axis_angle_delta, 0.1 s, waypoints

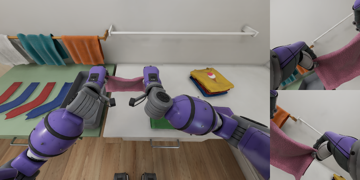R 498 -57 1008, 64 -1 -77, 77 0 64, 2, tips 15 39 123, 21 56 125, 4 56 125, -12 57 120. L 496 143 1011, 65 0 -76, -76 0 -65, 2, tips 16 -39 124, 21 -55 125, 4 -55 125, -12 -47 120. Base. Head 0 52. Camera 140 0 1357, 62 0 -78, 0 -100 0

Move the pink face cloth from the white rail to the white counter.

right position: -0.7 0.0 -2.5; rotation: 0.00 1.00 0.00 1.5; gripper: 0.1; thumb: 0.3 1.9 -0.8; index: -0.1 -1.1 -0.4; middle: 0.1 -0.7 -0.3; ring: 0.0 0.0 0.0
left position: -0.7 0.0 -2.6; rotation: -0.04 -1.00 0.03 2.8; gripper: 0.0; thumb: 0.2 -2.1 -0.8; index: -0.1 1.4 -0.6; middle: 0.0 0.7 -0.3; ring: -0.1 0.0 0.0
base: 0.0 0.0 0.0
head: 0.0 0.1
